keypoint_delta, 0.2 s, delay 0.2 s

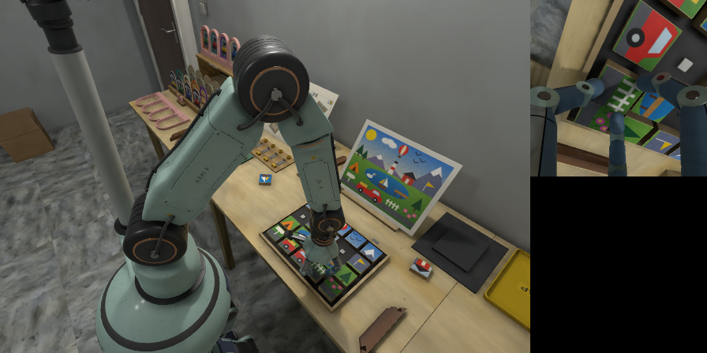R 126 751 405, 1 100 0, 79 -1 61, 43, tips 0 -26 146, 28 14 147, -28 14 147. Base. Camera 805, -2 69 73, 100 4 0

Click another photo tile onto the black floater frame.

R500509500512500510488500492t500505498i487495496m513495496 B500500500
